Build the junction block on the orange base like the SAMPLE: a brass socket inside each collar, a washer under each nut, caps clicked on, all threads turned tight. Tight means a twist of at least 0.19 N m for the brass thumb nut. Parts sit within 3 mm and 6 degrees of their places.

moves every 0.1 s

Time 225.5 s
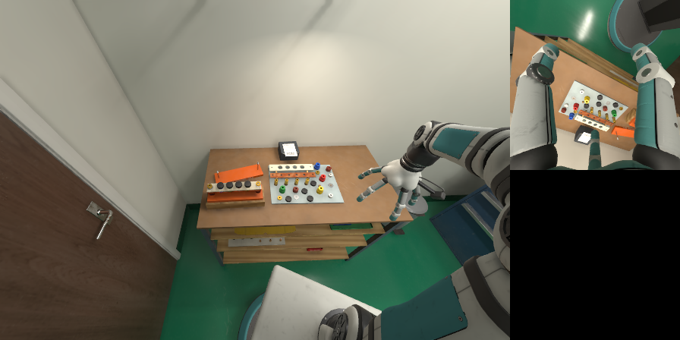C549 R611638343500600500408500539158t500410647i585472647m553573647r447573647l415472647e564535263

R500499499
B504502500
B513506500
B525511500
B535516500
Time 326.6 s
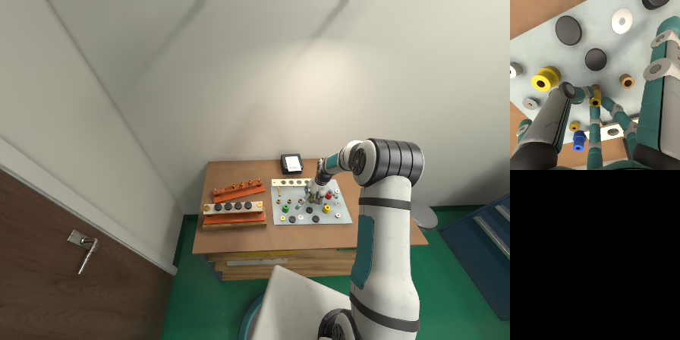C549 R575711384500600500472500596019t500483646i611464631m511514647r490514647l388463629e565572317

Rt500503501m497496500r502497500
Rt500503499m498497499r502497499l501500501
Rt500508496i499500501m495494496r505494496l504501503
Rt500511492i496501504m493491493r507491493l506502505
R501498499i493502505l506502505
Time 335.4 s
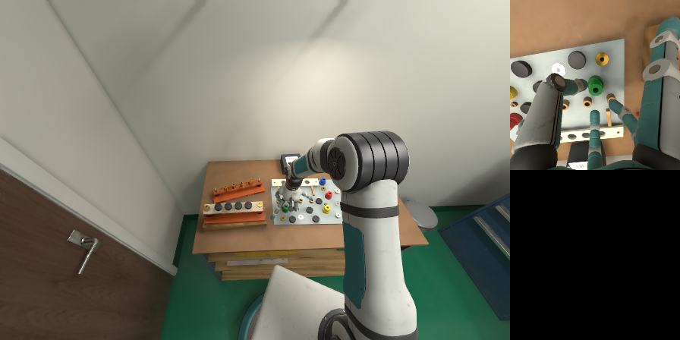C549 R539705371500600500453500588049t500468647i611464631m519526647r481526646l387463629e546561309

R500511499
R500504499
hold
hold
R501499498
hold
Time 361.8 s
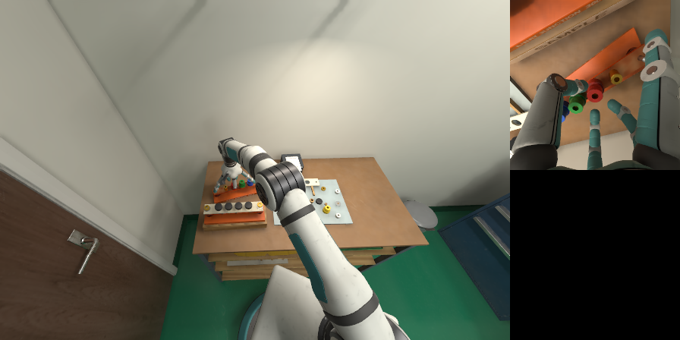C549 R470698400500600500472500596044t500469646i602467639m517524646r482524646l395466637e514592318

R513464496t500498501i509497492l494498495
R525464493i508497493m501501500l495498496
R535470490
R545481487
R551491486l498499498
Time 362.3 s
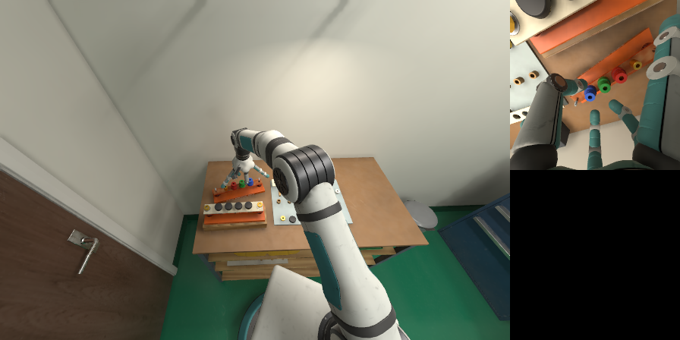C549 R485683396500600501472499596048t500468647i613463629m519526646r481526647l389464631e523574312

R554497486
R554499485l498500498
R554499485
R554498485l499500499
R555499486l497499497
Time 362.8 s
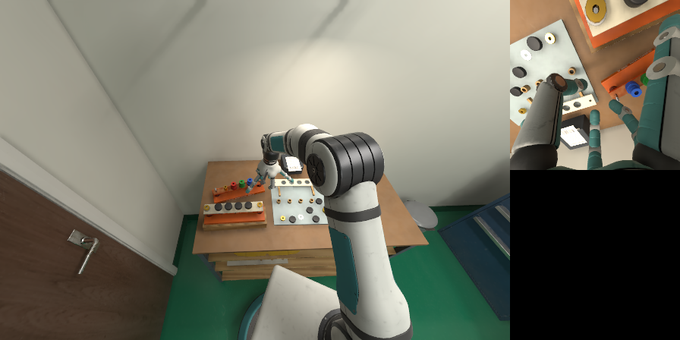C549 R517682388499600500472499596048t500468647i613463629m519526646r481526647l389464631e537561307

R555499486l497499497
R554499485
R554499485
R554499485
R554499486
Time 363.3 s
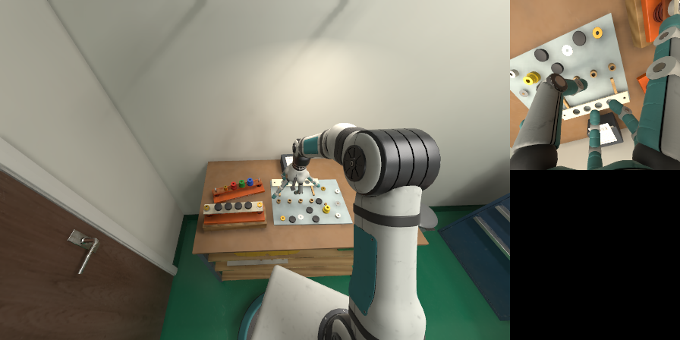C549 R547682381499600500472499596048t500468647i613463629m519526646r481526647l388464630e550555303

R554503486
R554509486
R554518486
R554527485
R552532486
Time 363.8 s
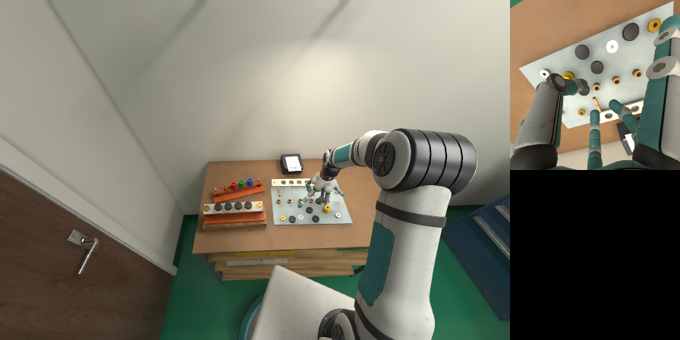C549 R577692374499600500472500596048t500468647i613463629m519526646r481526647l388464630e563556303

R547534487
R537532489
R527528492
R516520495
R507512497
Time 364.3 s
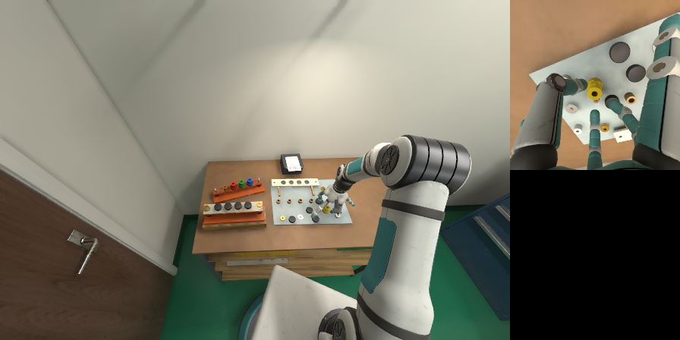C549 R592707370500600500472500596048t500468647i613463629m519526646r481526647l388464630e573564309

R502505499
R500501499
hold
hold
R500505499t500502500m499499500r501498500l499500499
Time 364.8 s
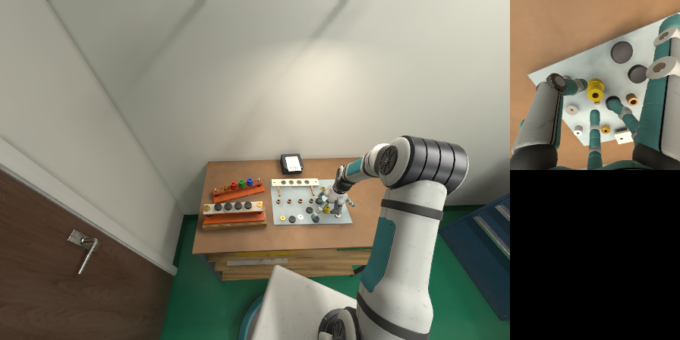C549 R592708370500600500472500596048t500468647i613463629m519526646r481526647l388464630e573565310

R500510499t500506500m497496500r503496500
R500511499t500509500m495493500r505493500
R500508499t500511500m494491500r506491500l498499498
R500504499t500506500m494491500r505494500
Rt500506500m497496500r504495500
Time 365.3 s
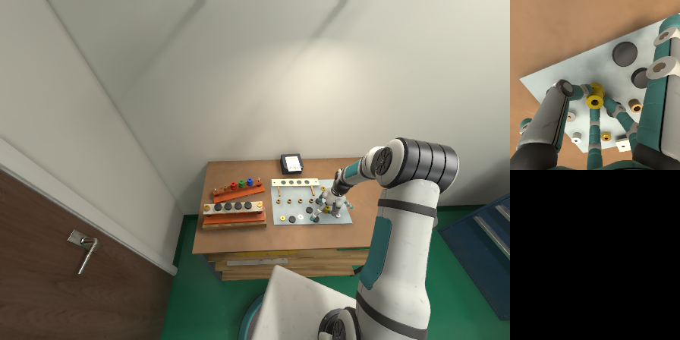C549 R592713370500600500472500596026t500479647i613463629m513517647r487517647l388464630e574568312

Rt500502500m498498500r502498500
Rt500505498m498498498r503496498l500500499
Rt500509495i497501503m496494496r505493495l503501503
Rt500512493i494502505m494492494r507491493l506502505
Ri494502505l507502505
R501498498i494502505l507502505
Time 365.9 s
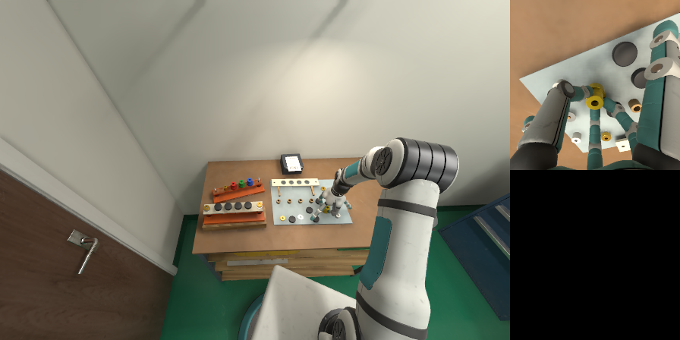C549 R592713370500600500472500596023t500481646i608465633m512516646r488516646l393465634e574568312

R500493499t500507496i494502505m496496497r505493496l506502505
R498485500i494502505l506502504
R491474501i494502504l506502504
R482466502t500508496l503501502
R470461504l504501502
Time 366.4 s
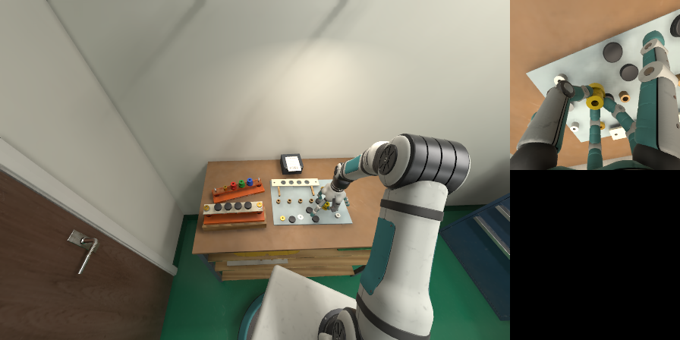C549 R587703371500600500472500596023t500481646i599468640m512516645r488516646l403468641e570562307

R461460507i496501502
R454461508i495502503m495495497
R450463509t500510495i494502503m494494497r506492496l503501502
R448471509t500511494m493494496r506491495l503501502
R448481509t500512494i496501502m493493496
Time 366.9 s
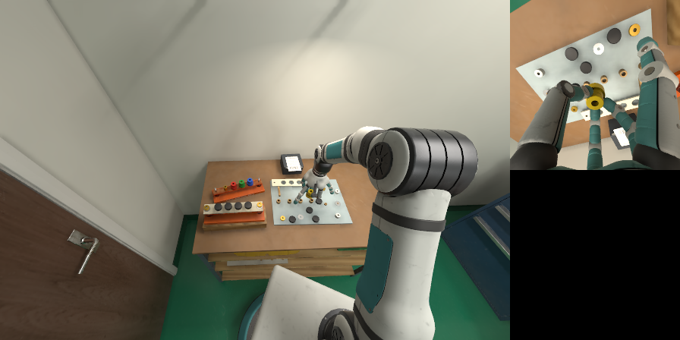C549 R562683376501600500472500596023t500481646i593470644m512516646r488517646l407470644e557552300

R449491509i496501502r507490494l501500500
R449496510t500509495m495494496r506492495
R448499510t500508496m495495497r506493496
R448500509t500507496m496496497l502501501
R449499509r505493496
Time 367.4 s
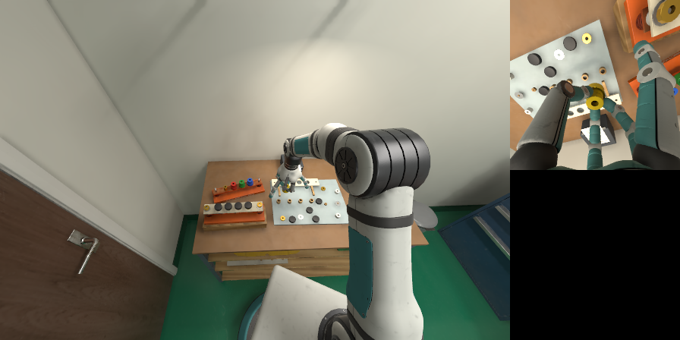C549 R533681382501600500472500596023t500481646i589471645m512516646r488517646l409470644e545555303

R449499509t500508496m495495497r506492496
R449499509t500507496m495496497r505493496
R449499509
R448499509
R448499509
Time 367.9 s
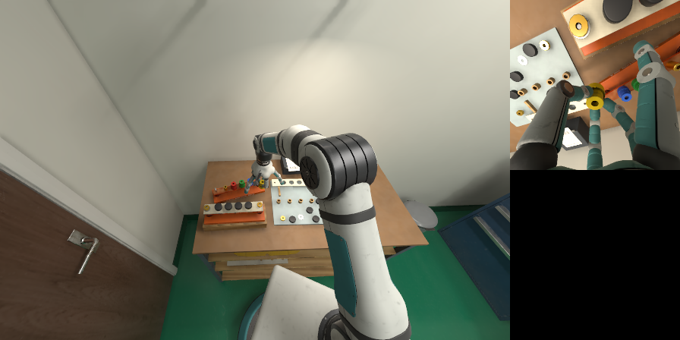C549 R508681387500600500472500596023t500481646i589471645m512516646r488517647l410471645e532562307

R449499509
R449498509
R448499509
R449501509
R452507508
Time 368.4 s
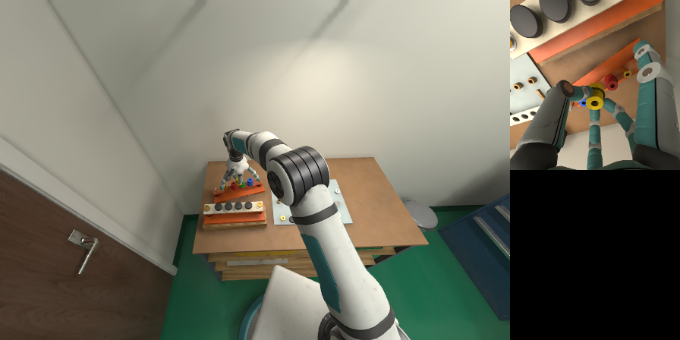C549 R476682393500600500472500596023t500481646i589471645m511516646r488517647l410471645e519575311

R457513507
R466520505t500508496m495495497r507492495
R476522504t500509496m495494497
R487518502t500510495m494493496r508491494
R495511500t500508496m495495497r507492495
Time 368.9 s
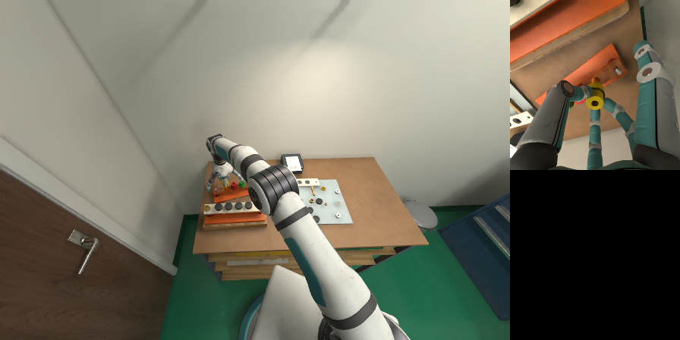C549 R460691397500600500472500596023t500481646i589471645m512516646r488517646l411471645e510592315

R500504499t500507497m495496497r506492495
R501501498
hold
Rr505493496
hold
hold
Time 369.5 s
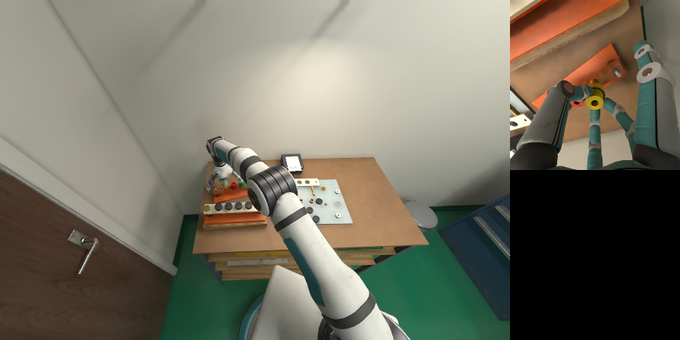C549 R459694397500600500472500596023t500481646i589471645m512516646r488516646l411471645e509593315

hold
hold
hold
R501498498
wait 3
R501502499
R501505499
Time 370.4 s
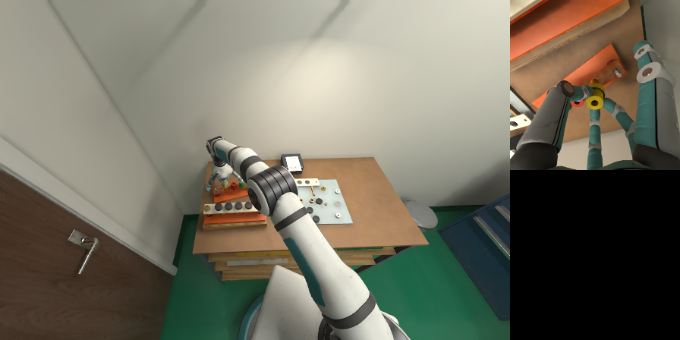C549 R459694397500600500472500596023t500481646i589471645m512516646r488516646l411471645e509593316

R501506498
R501505498
R501505498
R500506499
R500508499
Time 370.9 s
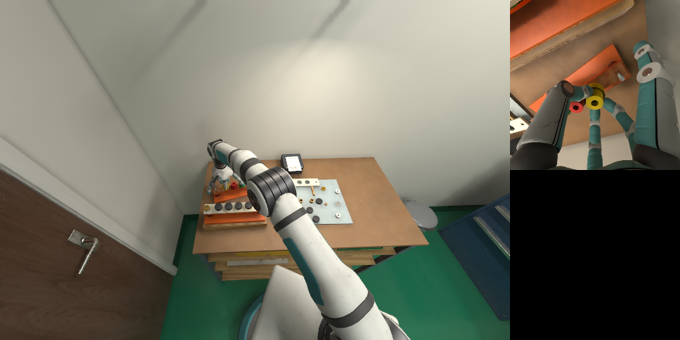C549 R459698397500600500472500596023t500481646i589471645m512516646r488516646l411471645e509596316

R501510499
R501509498
R501506498
hold
hold
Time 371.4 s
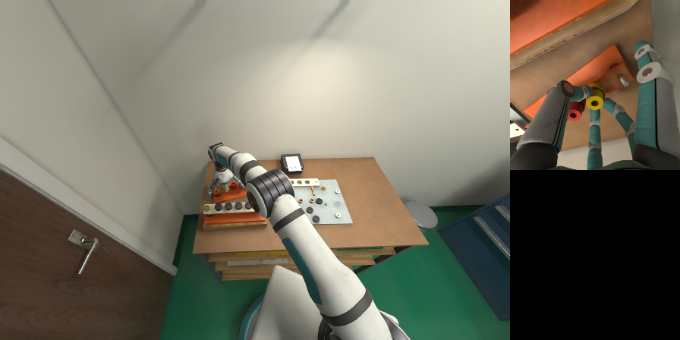C549 R459702397500600500472500596023t500481646i589471645m512516646r488516646l411471645e509598317

hold
Rt500506497m497498498r505495497
Rt500502499m499499499r502498499
R501498499t500499500m500501500r499500500
Rr499500500
Rt500499500m500501500r499501500
R500498498t500499500
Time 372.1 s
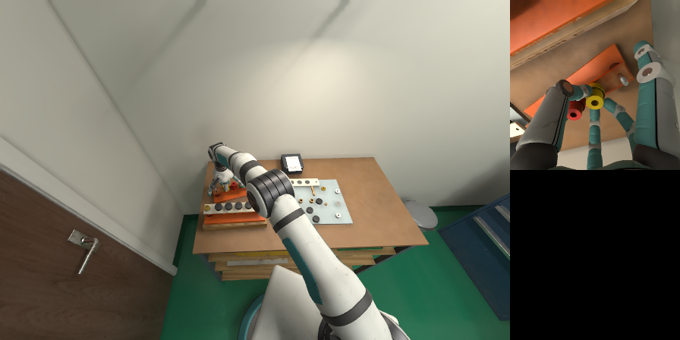C549 R459702397500600500472500596026t500479646i589471645m513517646r487517647l411471645e509598317

R500496498t500497500m502502500r498503500
R501494498t500493500i508498496m504505500r497505500l492498496
R501489498t500492500i513496492m505507500r496506500l487496492
R502483498i515495491l484495489
R506473497t500497500i514495490m502503501r498503500l485495489
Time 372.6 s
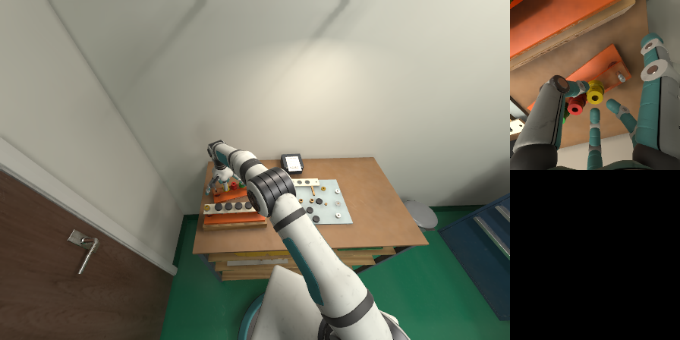C549 R459699397500600500472500596040t500472647i597468641m516522646r484522647l402468640e509595316

R513465496i511496491
R524464493i508498493l493498494
R535469490
R545480488l498499498
R551491487
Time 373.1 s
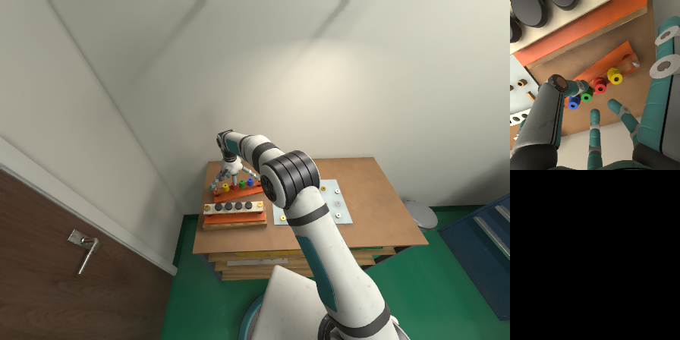C549 R474682393500600501472499596044t500470647i612464630m518524647r482524647l388464630e518575311

R554498486
R555499486
R554499486
R554498486
R554499486
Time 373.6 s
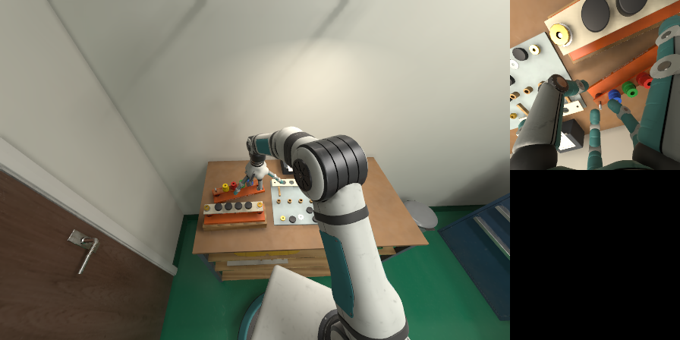C549 R501682387499600501472499596044t500470647i612464630m518524647r482524647l388463629e532561306

R554499485
R555499485
R555498486
R554499486
R554499486
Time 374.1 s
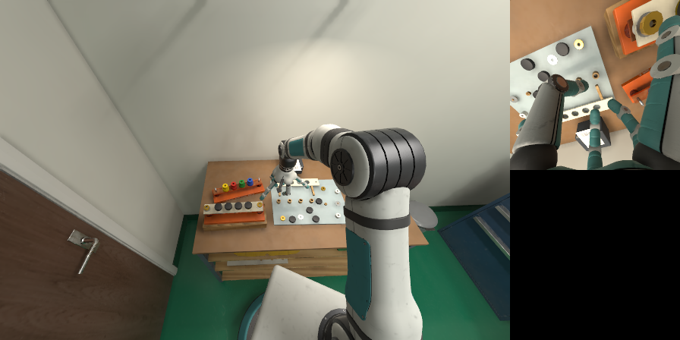C549 R533682379499600500472499596044t500470647i612464630m518524647r482524647l388463629e545554301

R554499486
R554499486
R554500486
R554503486
R554511486
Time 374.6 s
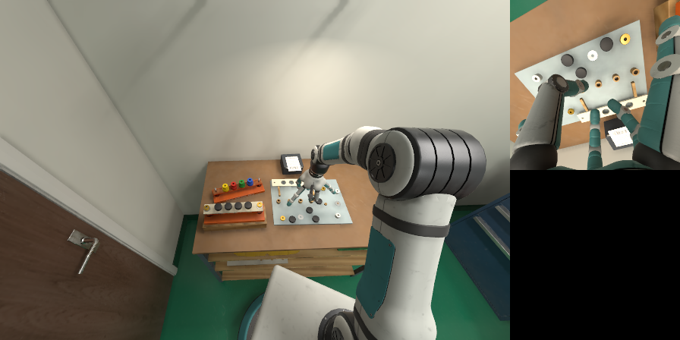C549 R563683372499600500472499596044t500470647i612464630m518524647r482524647l388463629e557550297

R554520486
R554528486
R554533486
R552535487
R547535487
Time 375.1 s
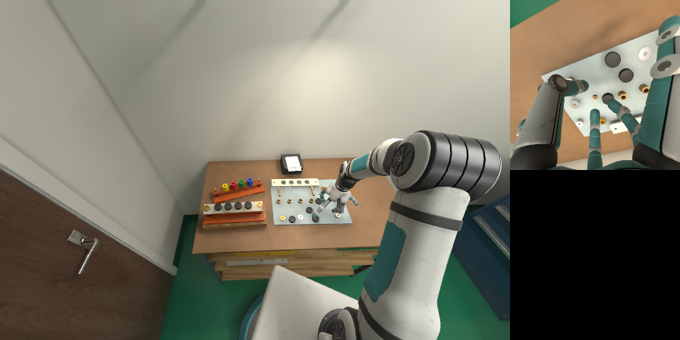C549 R592699365499600500472500596044t500470647i612464630m518524647r482524647l388463629e572558303

R537532490500501499500
R527528493
R516520495
R507512497
R502505498
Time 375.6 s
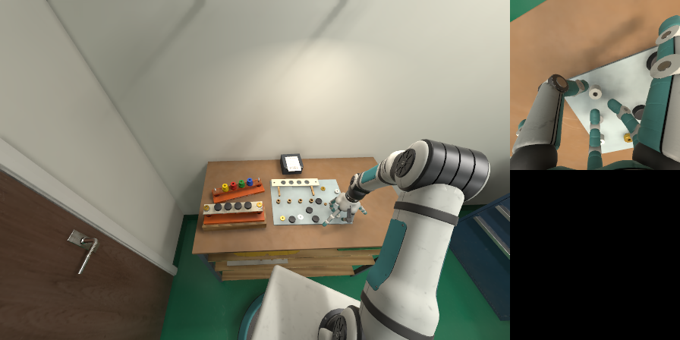C549 R605712362500600500472500596044t500470647i612464630m518524647r482524647l388463629e581567308

R500501499
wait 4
R500499499
hold
hold
R500505499t500503500m498497500r502497500
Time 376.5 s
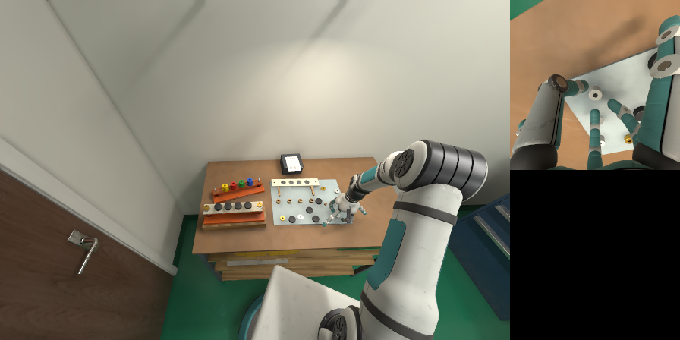C549 R605713362500600500472500596044t500470647i612464630m518524647r482524647l388463629e581567308

R500510500t500507500m496494500r504494500
R500511500t500510500m494492500r506492500
R500508500t500511500m493490500r507491500
Rt500502499m498497499r502498499
Rt500507497i498501502m496494497r504494497l503501503
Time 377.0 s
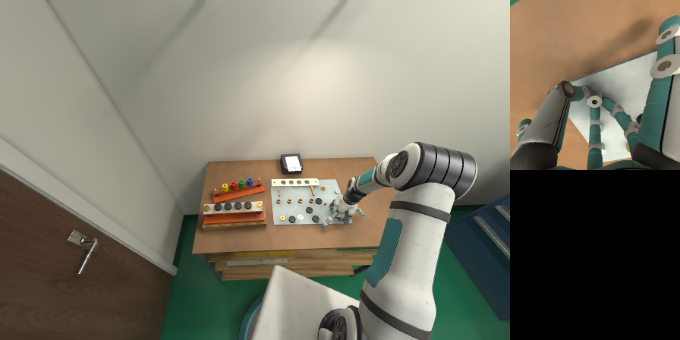C549 R605718362500600500472500596022t500481647i612464630m511515647r489516647l388463629e582570310

Rt500502499i501499500m498498499r501498499l499500500
Rt500507498i498500502m496495498r504495498l502501502
Rt500510495i495501504m493491495r506492495l504501503
Rt500513494i494502505m492490494r507490494l507502506
Ri494502505l506502505
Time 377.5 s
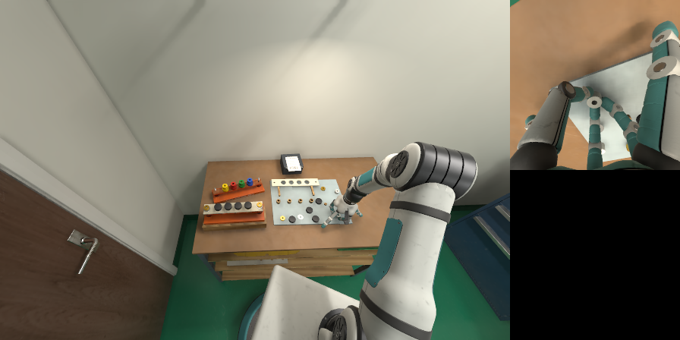C549 R605718362500600500472500596018t500483646i607465634m510513646r489514646l396466637e582570310

R500498499i494502505l504501503
R500493499i494502504r508491494l503501502
R498486500i494502504
R491475503t500511493i494502504
R483466506i493502504l499500499
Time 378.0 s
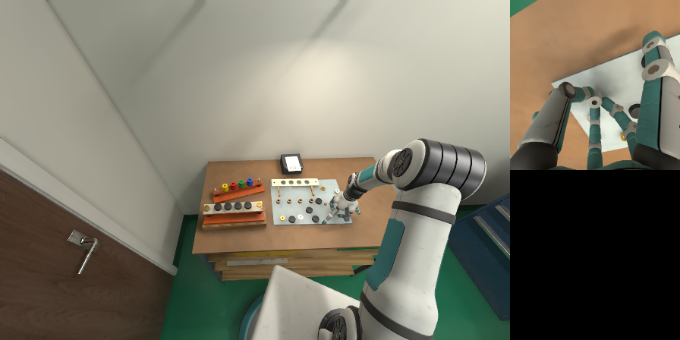C549 R603712363500600500472500596018t500483646i599468640m510514646r489515646l403468642e580566308

R473462511i493502504
R464464516i493502504
R458473520t500511494i494502503
R454483521
R453491522
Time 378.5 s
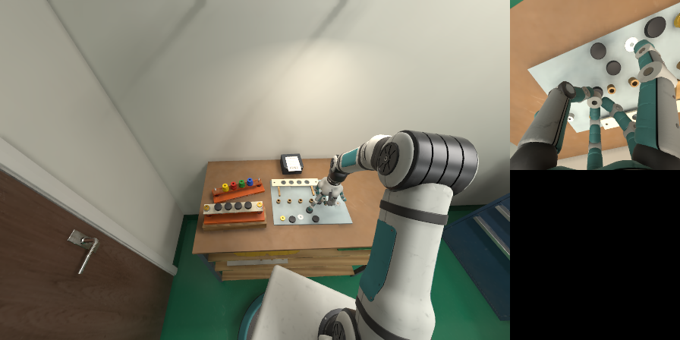C549 R583696373501600500472500596018t500483646i590471645m510514646r489515646l405469643e567558305

R453497522
R453499521
R453499521
R452499521
R453499522
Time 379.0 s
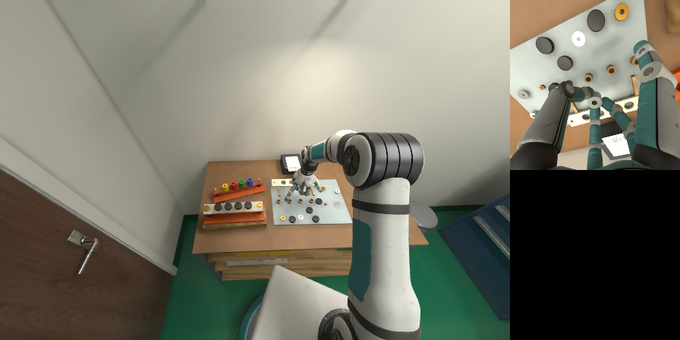C549 R554695387501600500472501596018t500483646i589471645m510514646r489515646l405469643e555563311

R453499522
R453499522
R453499521
R453499521
R453499521
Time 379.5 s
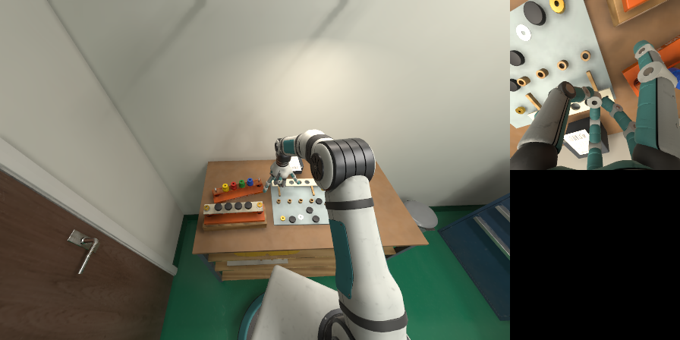C549 R530695398501600500472501596018t500483646i589471645m510514646r489515646l405469643e542572317

R453499521
R456498520
R460498518m491491493
R469499514
R478500509
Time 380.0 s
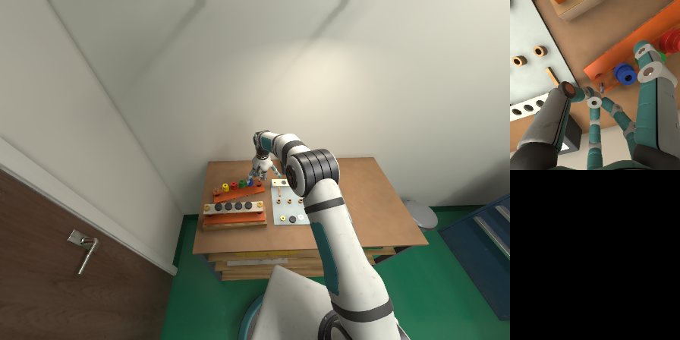C549 R506695409501600500472501596018t500483646i589471645m510514646r489515646l405469643e532584321

R488501504
R496502501
hold
R500500499
hold
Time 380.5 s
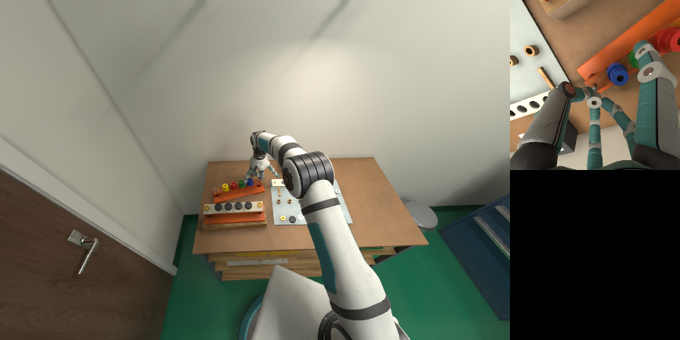C549 R504696410500600500472500596018t500483646i589471645m510514646r489515646l405469643e530587322

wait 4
R501498498
hold
hold
R501499499
hold
hold
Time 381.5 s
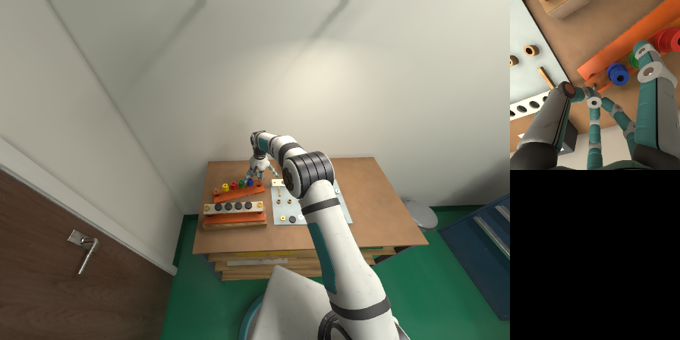C549 R504696410500600500472500596018t500483646i589471645m510514646r489515646l405469643e530587322

R500502498
R500505497
R500506498
R500505498
R501505498
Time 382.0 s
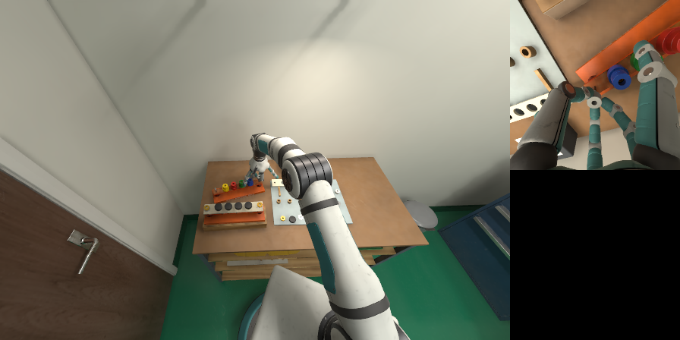C549 R504700410500600500472500596018t500483646i589471645m510514646r489515646l405469643e530589323

R501506498
R501508499
R500510499m492492494r509492494
R500510499
R501509498
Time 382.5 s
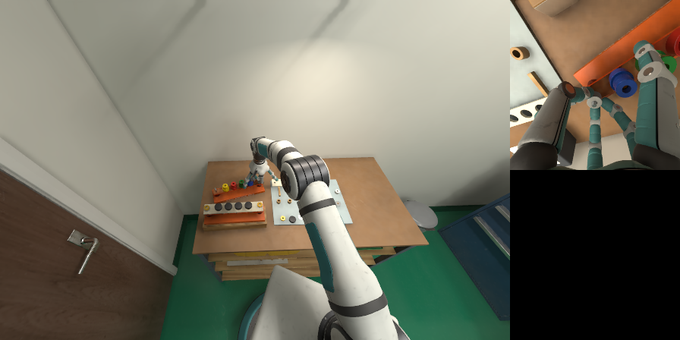C549 R504705410500600500472500596018t500483646i589471645m510514646r490515646l405469643e530592324

R501506498
R501504499
hold
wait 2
Rt500505497m496495497r504495497l497499498
R500498498t500501500m500499500r500499500l499500500
